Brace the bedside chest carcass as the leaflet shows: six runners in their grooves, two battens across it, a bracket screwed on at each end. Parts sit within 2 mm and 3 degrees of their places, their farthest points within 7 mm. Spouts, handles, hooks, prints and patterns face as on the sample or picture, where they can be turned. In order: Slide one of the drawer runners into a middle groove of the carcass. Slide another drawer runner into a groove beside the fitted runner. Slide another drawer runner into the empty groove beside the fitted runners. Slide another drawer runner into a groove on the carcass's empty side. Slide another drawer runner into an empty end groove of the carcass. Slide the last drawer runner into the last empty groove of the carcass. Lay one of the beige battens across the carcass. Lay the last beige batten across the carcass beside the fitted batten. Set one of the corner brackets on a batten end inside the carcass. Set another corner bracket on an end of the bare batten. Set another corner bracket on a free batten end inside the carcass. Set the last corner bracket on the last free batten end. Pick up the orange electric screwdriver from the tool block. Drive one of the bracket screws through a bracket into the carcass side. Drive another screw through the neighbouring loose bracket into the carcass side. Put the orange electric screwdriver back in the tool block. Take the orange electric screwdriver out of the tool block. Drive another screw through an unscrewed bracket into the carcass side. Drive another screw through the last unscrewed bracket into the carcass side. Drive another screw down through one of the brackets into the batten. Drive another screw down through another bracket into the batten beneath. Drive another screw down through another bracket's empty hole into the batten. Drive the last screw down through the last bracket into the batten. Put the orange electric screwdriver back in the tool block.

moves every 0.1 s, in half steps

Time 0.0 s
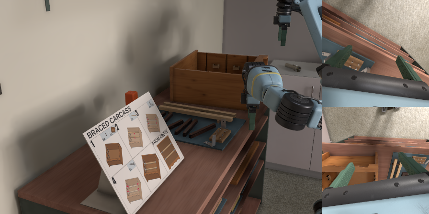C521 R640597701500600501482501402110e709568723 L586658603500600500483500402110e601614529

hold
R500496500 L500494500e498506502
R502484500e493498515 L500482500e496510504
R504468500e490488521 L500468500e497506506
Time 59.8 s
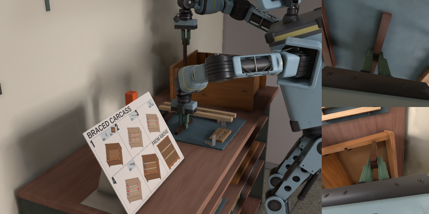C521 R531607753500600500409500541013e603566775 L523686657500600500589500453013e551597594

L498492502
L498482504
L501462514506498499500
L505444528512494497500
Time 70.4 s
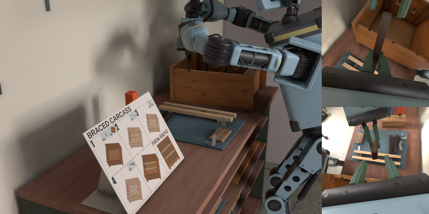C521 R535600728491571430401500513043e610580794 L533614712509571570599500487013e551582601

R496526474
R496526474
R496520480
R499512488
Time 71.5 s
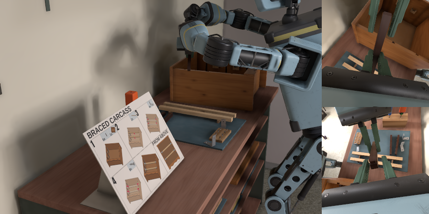C521 R534606722491571430401500513032e607583792 L533614712509571570599500487013e551582601

hold
R500498500
hold
hold
R500500500500500500468
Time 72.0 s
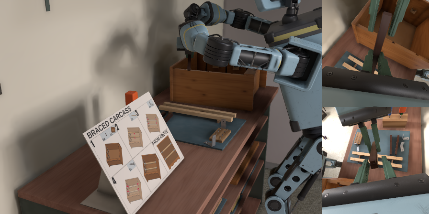C521 R534605722491571430401500513032e608583792 L533614712509571570599500487013e551582601

hold
hold
hold
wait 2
L500500500500500500521
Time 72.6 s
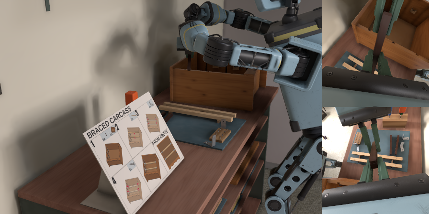C521 R534605722491571430401500513013e608583792 L533614712509571570599500487013e551582601

hold
hold
hold
L500498496
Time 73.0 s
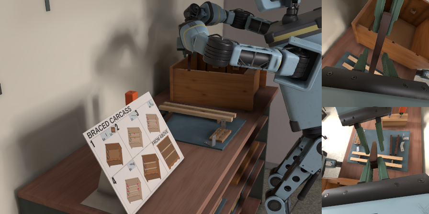C521 R534606722491571430401500513013e608583792 L533614712509571570599500487034e551582601

L499492492
R502500502502502498500 L494492482498502500500
R503500510501506494500 L487500471494502503500
R506500526502516484500 L476520458484504505500e505492489
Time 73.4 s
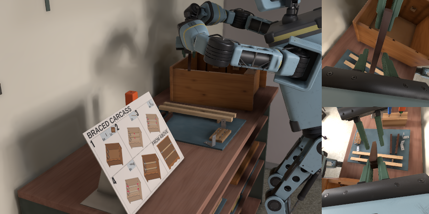C521 R535606723491572431401502515013e608582793 L531614708509573568599500486034e551582599

R512498545505530471500 L463546447475506508500
R520496564508544461500 L450572442467508511500
R524498582509556451500 L442596439459512512500
R527498594511564445500e540464524 L438606438457514512532
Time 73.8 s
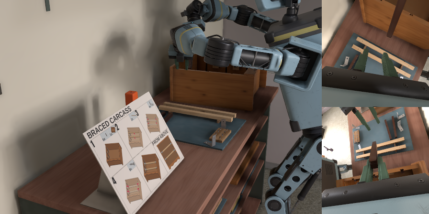C521 R539605737491578438415527546013e614577798 L521628695507587548598504479034e551583600

R527496598513570445500e540460520 L438608438455514512500
R527496598513572447500e540464516 L440606437455512512500
R527496598513574451500 L440602439457512510500
R527496598514576453500 L447596447463512508500
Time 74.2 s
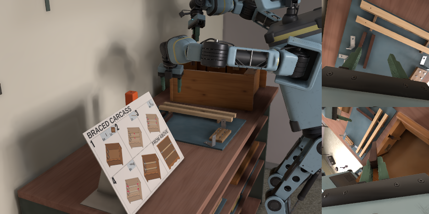C521 R545604758493587450468545583013e623570802 L508652681503599516595502468066e548588609

R527498598514578456500 L460582458471510507500
R529496598514580460500 L473560472480506506500e495516529
R529494598515582462500 L487538487490502503500
R530494600515582464500e524474502 L495518494
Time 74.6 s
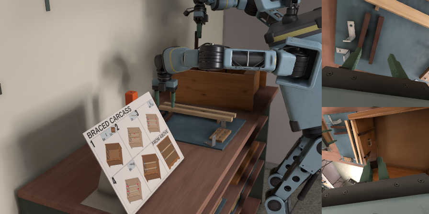C521 R551603780494593464535536586013e630565804 L501666675501600501593500463066e546592615

R528496600515584468500e522474500
R527494598515584472500e521490506
R529496598516584474500e517498508
R527494598518586478500e515498507
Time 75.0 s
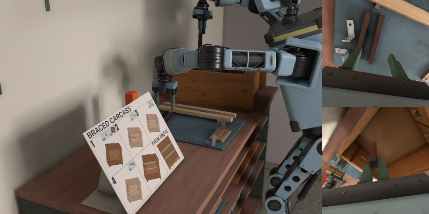C521 R557602802496597478586514548013e635562805 L501667674500600500593500463066e546593615

R527494598518588482500e511502509
R527498596517586484500
R525500592517580488500e505508508
R521504576515568493500e505508508
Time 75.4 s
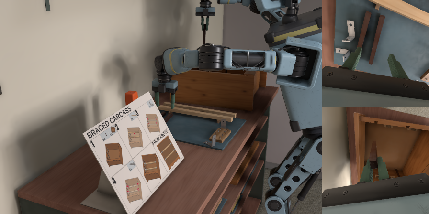C521 R563601823498600493599501486013e637563807 L501667674500600501593500463066e546592615

R517510557512552495500e505506506
R512512537508532497500
R504510516504516500500
R500508504 L500500500
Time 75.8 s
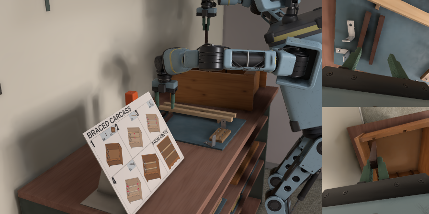C521 R566603832499600500591500459013e638564808 L501667674500600501593500463066e546592615

R500504500
hold
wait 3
L502500500
hold
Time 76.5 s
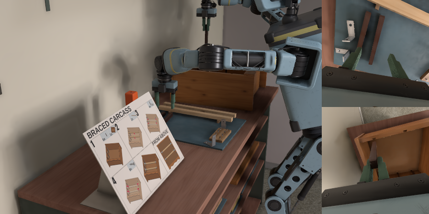C521 R566604832499600500591501459013e638564808 L501667675500600501593500463066e546593615

hold
L500500500
hold
L500502500500502500463
R502500502 L500508500
R504500504 L500514500
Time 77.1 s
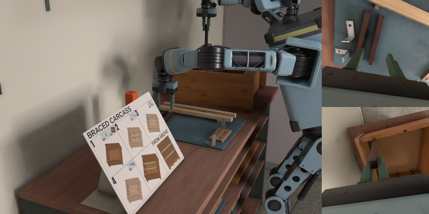C521 R566604832499600500591501459013e638564809 L502667674500600501592500462049e546593615

R507502505502500500500 L500526500
R507502507502502502500 L498540500
R507500505502502502500e507510511 L498550498
R504498504 L498554498498500502500
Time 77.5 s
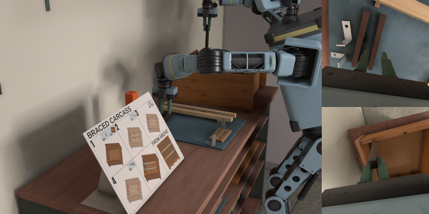C521 R567604834499600501591502459013e640565810 L501676674501600501592500462029e546597616

L498550500
L500544500500500500500
L500530500
L500518500
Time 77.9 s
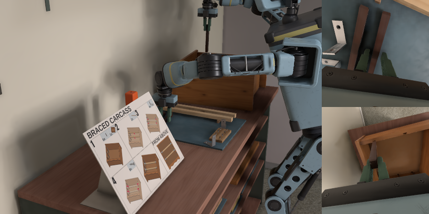C521 R567604834499600501591502459013e640565810 L501685674500600500593500462029e546602618

L500508500
L500504500
hold
hold
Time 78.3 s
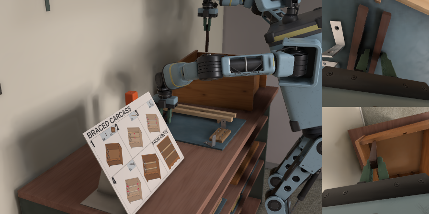C521 R567604834499600501591502459013e640565810 L501686674500600500592500462029e546603619

hold
R500502502 L500500500500500500471
R500504504
R500506502
R500508500
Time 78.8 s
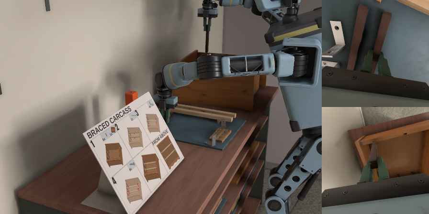C521 R567605834499600501591502459013e640566810 L501686674500600500592500462013e546603619

R500508498
R500510500
R500516500
R500520500
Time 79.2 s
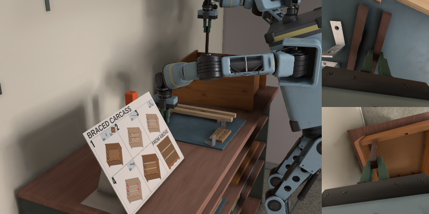C521 R567607834498600502591502459013e641567811 L501686674500600500592500462013e546603619

R500514500
hold
hold
R500500500
R500502500
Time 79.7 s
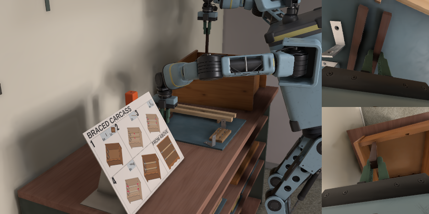C521 R567609834499600502591502459013e641568812 L501686674500600500592500462013e546603619

R500508500
R500518500
R502536500
R502552500
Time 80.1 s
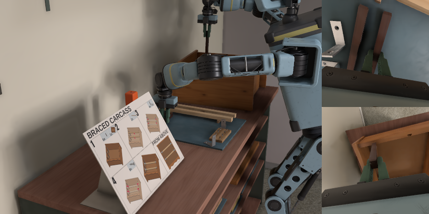C521 R567615834498600502591502459013e642569813 L501686674500600500592500462013e546603619

R502564500
R502582500
R502610502
R504638504 L496502504
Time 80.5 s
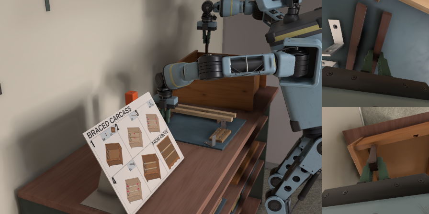C521 R567628834500600502591501459013e641573814 L502686674500600500593500462013e546603619

R506622503e519554526
R506582501e513540515
R508578503
R508576503
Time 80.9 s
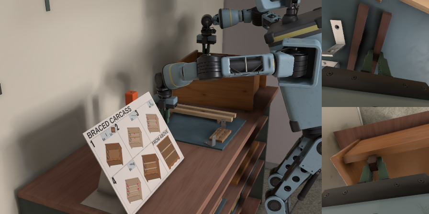C521 R566646834500600502591501460013e642582817 L501686674500600500593500462013e546603618

R508566503
R508550501
R508534501
R508524501
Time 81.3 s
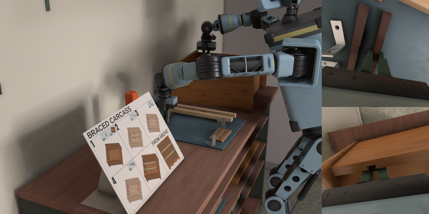C521 R566654834500600502591501460013e641586818 L501686674500600500592500462013e546603618

hold
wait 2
R504504502
R500500500
hold
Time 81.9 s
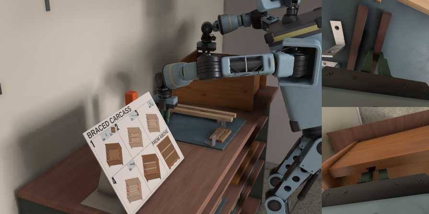C521 R566655834500600502591501459013e641586818 L501686674500600500592500462013e546603618

R500500500500500502515
hold
hold
R500500502498502502500
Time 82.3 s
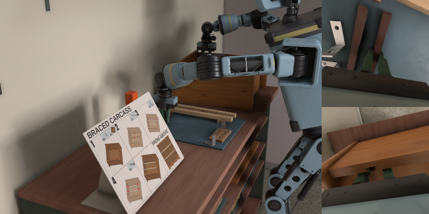C521 R567655834499600502591502459028e641586818 L501686674500600500592500462013e546603618

R500498502 L500500500
R500488500 L500492500
R500472498 L502482502
R498452496 L511468513504498500500
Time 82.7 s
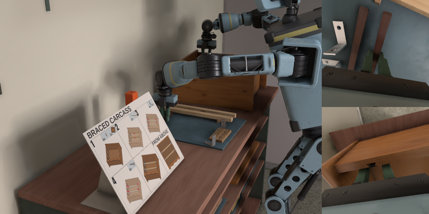C521 R567650834499600501591502459028e642585818 L502683675500600500593500462013e546602618

R498438496 L523454530508494499500
R498436496 L537440551514492501500
R500448498 L549432568520490500500e503458490
R500468498 L558428581522486500500
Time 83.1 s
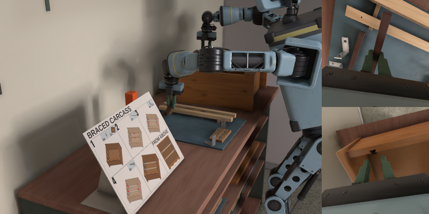C521 R566638833498600501591502459028e642581817 L510669687499599512595505469013e546595616

R500486500 L565428590524486498500
L567428592526486498500
R498500500 L567426592526486498500
L567426592526486496500
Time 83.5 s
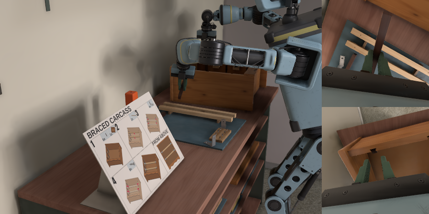C521 R566637833499600501591502459028e642580817 L525653708497595531598509481013e547588618

L567426594528486495500e504470526
L567426592528486495500e507464529
L567426592526486496500
L567426590526488496500
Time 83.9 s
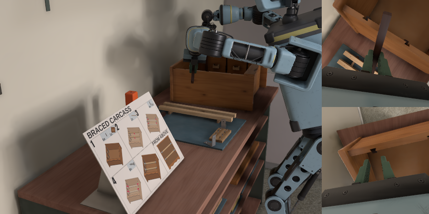C521 R566637833499600501591502459028e642580817 L540636728496587549599508494013e548580625

L567424590526488494500
L565424590527488493500
L565428588526488494500
L558436577522490494500
